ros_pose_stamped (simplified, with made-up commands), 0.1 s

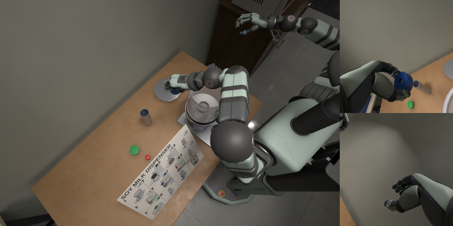R 521 -248 411, 55 46 -69, 59 37 72, 32, tips 13 17 105, 18 62 105, 4 62 105, -11 63 102. L 467 208 411, 20 11 -97, -82 -52 -23, 40, tips 14 -10 105, 20 -63 105, 6 -61 105, -8 -36 47. Base. Camera 170 458 1030, 33 -24 -91, -63 -77 -3
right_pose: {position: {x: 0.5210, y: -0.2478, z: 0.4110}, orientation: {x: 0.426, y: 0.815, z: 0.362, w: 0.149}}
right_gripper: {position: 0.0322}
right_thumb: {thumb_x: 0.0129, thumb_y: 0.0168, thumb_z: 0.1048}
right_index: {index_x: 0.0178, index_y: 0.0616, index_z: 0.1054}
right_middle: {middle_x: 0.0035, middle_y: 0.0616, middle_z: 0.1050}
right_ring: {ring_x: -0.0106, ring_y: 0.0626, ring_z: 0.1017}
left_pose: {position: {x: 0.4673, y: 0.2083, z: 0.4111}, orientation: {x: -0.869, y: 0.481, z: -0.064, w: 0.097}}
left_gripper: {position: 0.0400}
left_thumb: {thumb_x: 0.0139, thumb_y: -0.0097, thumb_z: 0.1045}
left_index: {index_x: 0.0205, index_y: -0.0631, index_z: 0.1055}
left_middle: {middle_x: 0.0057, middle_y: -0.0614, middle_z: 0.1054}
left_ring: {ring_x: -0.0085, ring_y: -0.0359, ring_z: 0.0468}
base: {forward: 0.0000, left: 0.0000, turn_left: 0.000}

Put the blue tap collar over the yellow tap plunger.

right_pose: {position: {x: 0.5222, y: -0.2484, z: 0.4099}, orientation: {x: 0.427, y: 0.816, z: 0.361, w: 0.149}}
right_gripper: {position: 0.0319}
right_thumb: {thumb_x: 0.0130, thumb_y: 0.0164, thumb_z: 0.1046}
right_middle: {middle_x: 0.0037, middle_y: 0.0609, middle_z: 0.1048}
right_ring: {ring_x: -0.0106, ring_y: 0.0634, ring_z: 0.1017}
left_pose: {position: {x: 0.4685, y: 0.2078, z: 0.4104}, orientation: {x: -0.869, y: 0.481, z: -0.063, w: 0.097}}
left_gripper: {position: 0.0252}
left_thumb: {thumb_x: 0.0156, thumb_y: -0.0337, thumb_z: 0.1004}
left_index: {index_x: 0.0190, index_y: -0.0516, index_z: 0.1034}
left_middle: {middle_x: 0.0053, middle_y: -0.0500, middle_z: 0.1021}
left_ring: {ring_x: -0.0084, ring_y: -0.0354, ring_z: 0.0472}
base: {forward: -0.0305, left: -0.0401, turn_left: 0.056}
